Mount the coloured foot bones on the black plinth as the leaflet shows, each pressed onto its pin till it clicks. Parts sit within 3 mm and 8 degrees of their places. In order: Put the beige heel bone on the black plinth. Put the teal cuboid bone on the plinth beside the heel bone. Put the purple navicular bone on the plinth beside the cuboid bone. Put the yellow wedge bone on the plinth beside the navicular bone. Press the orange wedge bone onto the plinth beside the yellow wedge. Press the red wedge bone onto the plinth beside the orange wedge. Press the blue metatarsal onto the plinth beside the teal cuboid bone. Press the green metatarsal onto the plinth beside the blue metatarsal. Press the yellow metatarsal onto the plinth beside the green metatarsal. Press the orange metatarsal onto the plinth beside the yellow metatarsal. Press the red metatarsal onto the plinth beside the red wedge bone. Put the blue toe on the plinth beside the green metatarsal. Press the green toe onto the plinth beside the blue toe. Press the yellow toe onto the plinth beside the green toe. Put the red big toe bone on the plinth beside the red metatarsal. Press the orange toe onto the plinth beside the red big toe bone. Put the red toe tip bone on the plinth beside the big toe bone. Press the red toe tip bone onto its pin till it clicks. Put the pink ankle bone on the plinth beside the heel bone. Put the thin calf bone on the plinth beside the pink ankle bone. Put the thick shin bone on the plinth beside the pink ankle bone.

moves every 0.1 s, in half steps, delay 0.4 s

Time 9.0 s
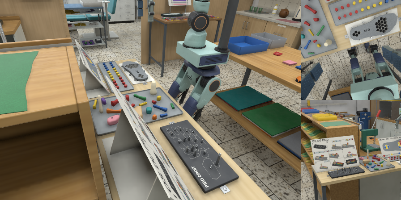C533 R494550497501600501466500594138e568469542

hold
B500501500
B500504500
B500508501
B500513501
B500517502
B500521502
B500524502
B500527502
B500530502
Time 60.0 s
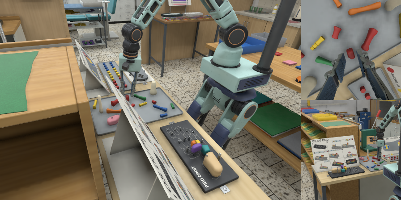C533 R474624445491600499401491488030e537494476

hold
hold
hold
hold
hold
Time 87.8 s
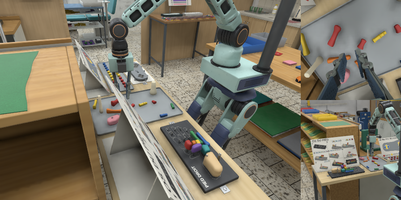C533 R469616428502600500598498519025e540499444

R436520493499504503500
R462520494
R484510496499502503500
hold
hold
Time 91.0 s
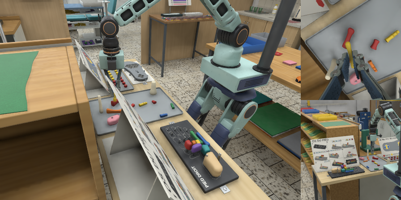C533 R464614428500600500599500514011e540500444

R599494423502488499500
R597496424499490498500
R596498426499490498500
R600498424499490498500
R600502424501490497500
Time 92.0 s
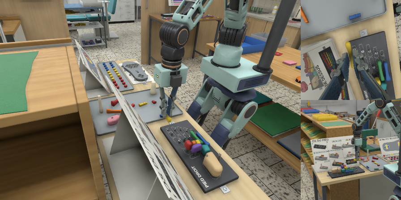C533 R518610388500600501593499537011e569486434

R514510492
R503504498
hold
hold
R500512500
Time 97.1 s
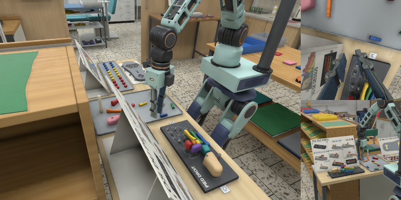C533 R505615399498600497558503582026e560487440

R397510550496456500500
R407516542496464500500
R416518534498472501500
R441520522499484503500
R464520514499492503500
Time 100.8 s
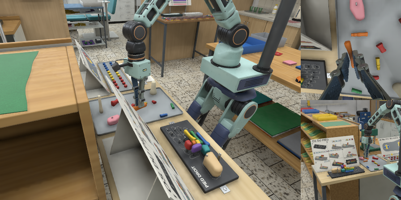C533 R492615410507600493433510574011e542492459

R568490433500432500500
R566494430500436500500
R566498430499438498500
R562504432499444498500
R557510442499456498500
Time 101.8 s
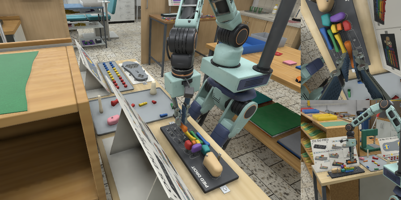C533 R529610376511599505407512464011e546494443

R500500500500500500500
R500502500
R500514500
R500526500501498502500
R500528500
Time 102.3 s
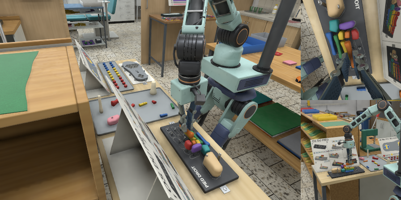C533 R532613373510599505411511457011e546496441

R500522500
R501518502
R500514500
R500508500
hold
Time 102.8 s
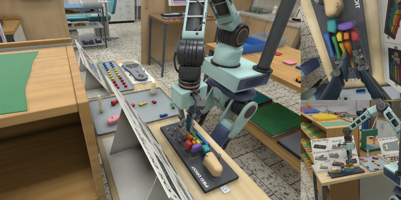C533 R532617373509599505411511456011e545498439

hold
hold
R500500500500500500510
R500500500500500500505
hold
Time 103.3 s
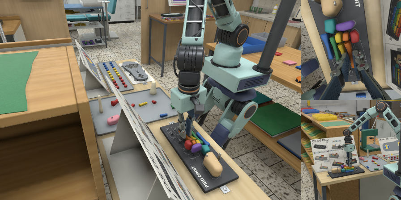C533 R532620373509599505411511456011e544499438

hold
hold
hold
R500494500
R498484501
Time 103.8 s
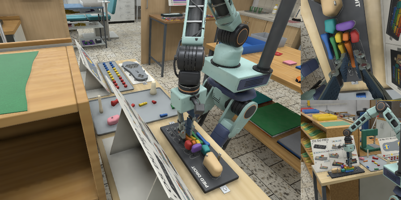C533 R532620373509599505411511456017e544499438

R497482506496500505500
R497492518492500514500
R496500521493500516500
R500500512496500509500
hold
hold
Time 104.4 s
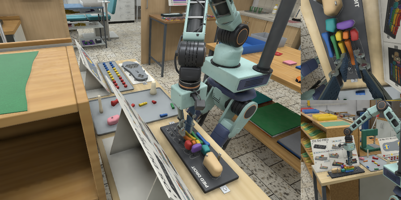C533 R532618374507600503411507456017e546497439

R500500500500500500483
hold
hold
hold
R500506500
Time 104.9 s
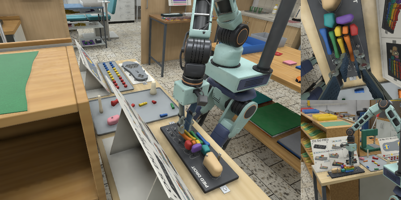C533 R531618376501600501410501456016e550493442

R500514500
R500522500
R500526500
R500526500
R500528500
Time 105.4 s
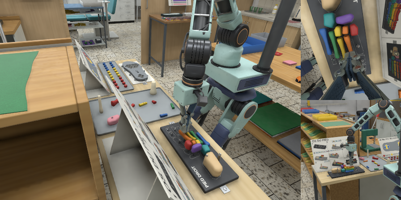C533 R531619376501600500410501456000e549493442

hold
hold
R500506500
R493486504
R467470526504508500500
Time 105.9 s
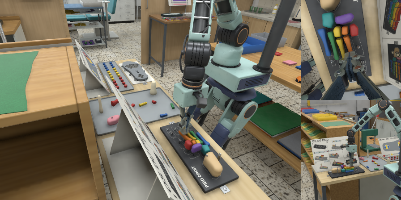C533 R531620376500600499410500456000e549494441

R438460549504516500531
R419472563505524497500e478496542
R413484566507530496500
R411492570509534495500
R413496569509536495500
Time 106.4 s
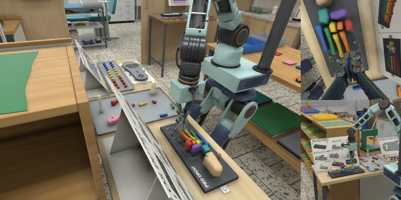C533 R527616380500600502409501459000e549492443

R411500570509538495500
R413502569508538493500
R415504569508540493500
R415504569508540493500
R414506570506540494500
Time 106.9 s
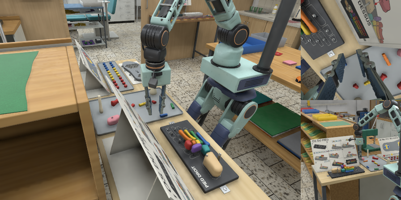C533 R503612398506600507401507489031e542494452

R415508572505538493500
R415510572505534493500
R417512568504530495500
R422516565502526496500
R434518558502520496500
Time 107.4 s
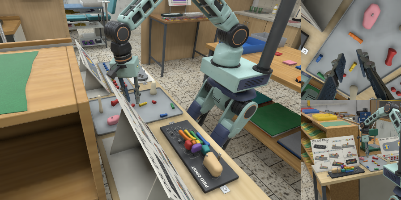C533 R480614417516598509404513526031e532502457

R454520540502512499500
R474520522500506500500
R489512509
R497504502
R500500500501500502500
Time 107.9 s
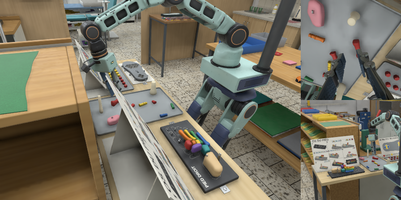C533 R460617435524597507415518549031e520518462

hold
R500502500
R503516498
R506528499
R507530500
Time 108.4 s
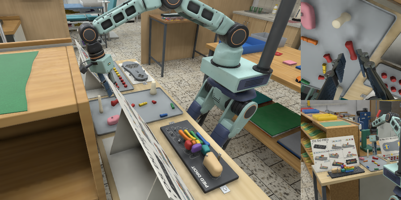C533 R457620437524597507416518551031e518523463

R504522502
R504512502
hold
R499500498
hold
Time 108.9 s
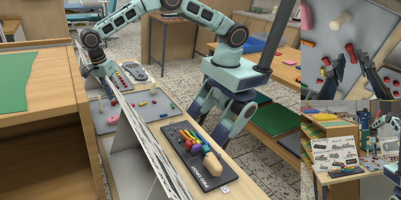C533 R459625437524597507416517551031e517523463

R500500500500500500480
hold
R500500500
hold
hold
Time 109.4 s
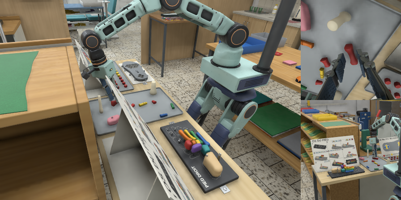C533 R459626437524597507416517551031e517524463

hold
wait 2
R513486490500496500500
R528472477500492500500
R553466456500482500500
R575470438500472500500
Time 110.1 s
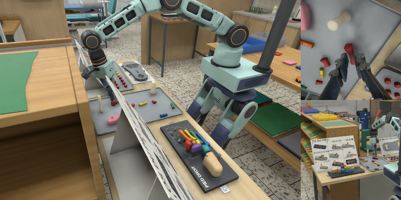C533 R459626437524597507416517551016e517524463

R587472427502464499500
R591472422502460499500e539454471
R591474418501458497500
R588474420499458498500
R587476415499458498500
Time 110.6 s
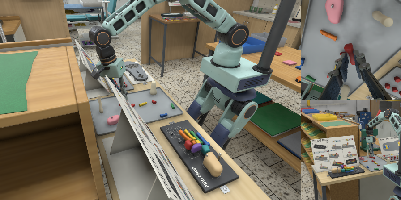C533 R472619426522597510408517536016e523513460

R586478413500458500500
R585482414502458499500
R585484412501460497500
R584486410499464498500
R580492410500466500500
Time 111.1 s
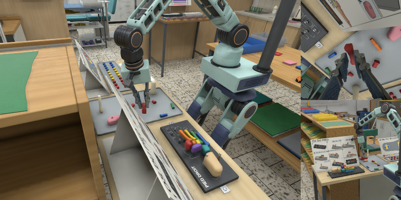C533 R496612403516597518401517498016e534503450

R576500415500470500500
R566506425499478498500
R548512447497486499500
R526514469
R513510486
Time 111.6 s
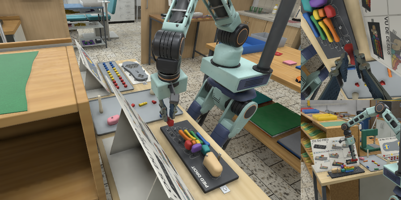C533 R518608379509597524409517463016e543502437

hold
hold
hold
R501516502500498500500
R501532502
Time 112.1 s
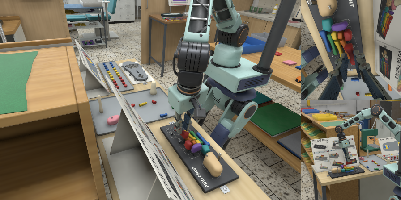C533 R527611369507597524412517455016e546505428

R498532501
R500524500
R500518500
R500516500
hold
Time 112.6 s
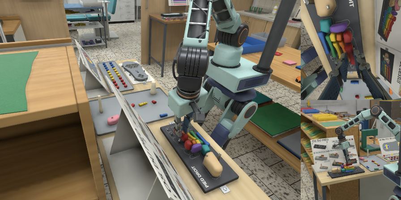C533 R527615369507597524413517455016e545507427

hold
hold
R500500500500500500510
R500500500500500500505
hold
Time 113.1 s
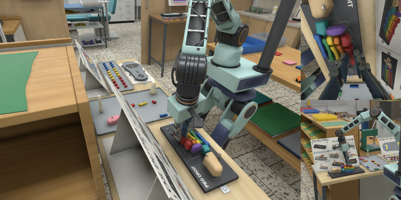C533 R527619369507597524413517455016e544509426

hold
R499494498
R498484497
R496484505489500504500
R492496526467498510500
R492502539458496511478
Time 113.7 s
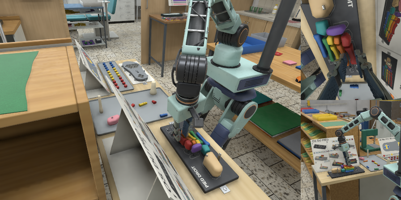C533 R527619369507597524413517455022e544509426

R497500527472498507500
hold
hold
hold
R500500500
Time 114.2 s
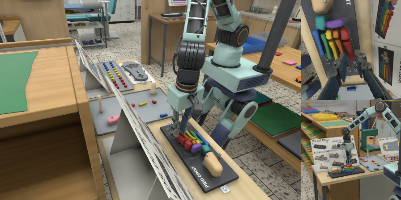C533 R526617373501600505413503451019e546497439

R500504500
R500514500
R500522500
R500528500e485516495
R501528502
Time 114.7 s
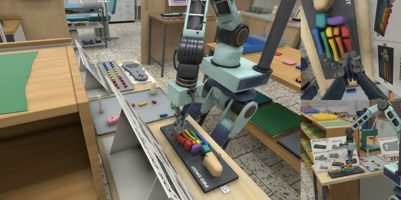C533 R526617374500600501413500451000e547495441

R501528502
hold
hold
R501508502
R500488504503504498500
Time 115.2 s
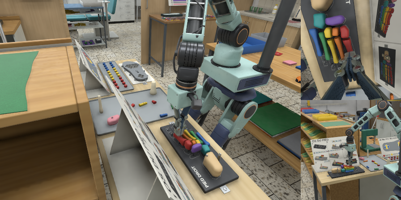C533 R526620374500600499413499451000e545497441

R496470521502526496500
R490458538502550496520
R486472552501568495500
R487492558500576493500
R486506564500578493500
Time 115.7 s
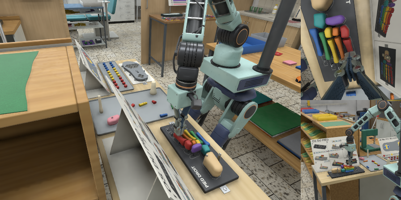C533 R526619374500600500412500452000e546496441

R486510564500578493500
R486512564499578494500
R484514565499576494500
R485516566497576495500
R483518567495576496500
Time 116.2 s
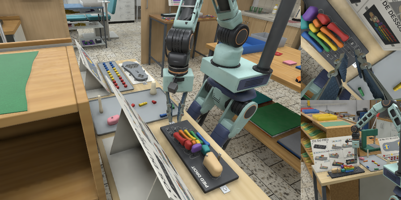C533 R523614388505600499401505511020e550489449

R486520564495566496500
R487522558498558497500
R491524540499540498500
R495522524499522498500
R497514511500508500500
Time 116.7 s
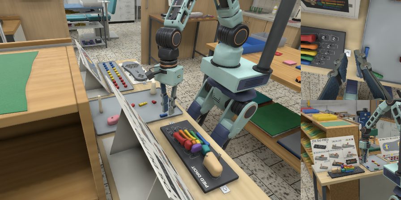C533 R519618406507599492434511575020e553484457

R499506503500502500500
R500500500
hold
R500502500
R501514497
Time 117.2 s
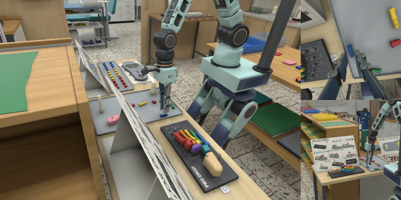C533 R517624415506599488462514592020e552484460

R502524496
R500524496
R501518497
R502512499
hold
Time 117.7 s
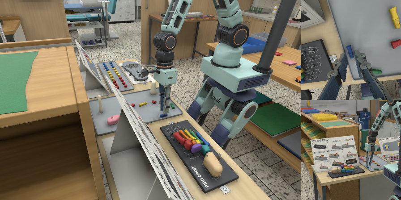C533 R517626415506599488462514592020e551485460

hold
hold
R500500500500500500480
hold
hold
hold
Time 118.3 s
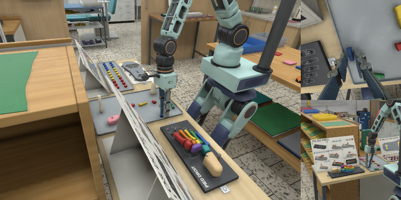C533 R517629415506599488462514592020e549487458

hold
hold
hold
hold
R502482496500494500500
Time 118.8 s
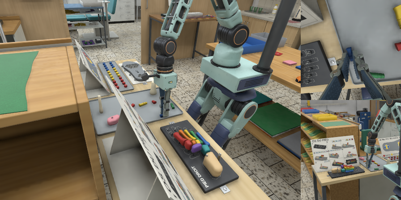C533 R517629415506599488462514592011e549487458

R508464491500482500500
R521458476500460500500
R536466463500438500500
R542476453500424500500
R545482449500420500500
R545486449502418499500
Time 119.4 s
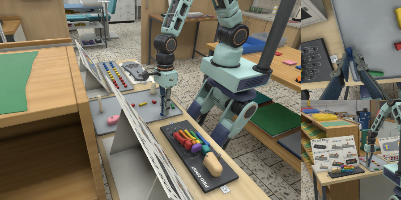C533 R518625414506599488457514589011e551485459

R543488450500420500500
R546492448499420498500
R545496449499422498500
R540500454499428498500
R536504458500438500500
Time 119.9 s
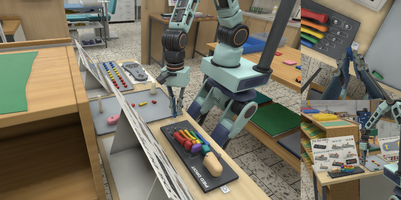C533 R529618402512599495410513542011e552485456

R527510471500456500500
R517514481498474501500
R507512492497488499500
hold
hold
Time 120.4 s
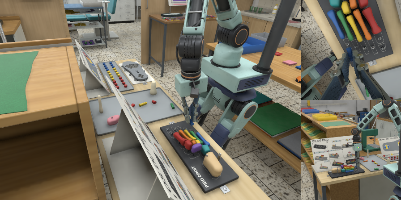C533 R540618389514599505405515474011e549490448

hold
R501514502501502502500
R501526502
R500524500
R500516500
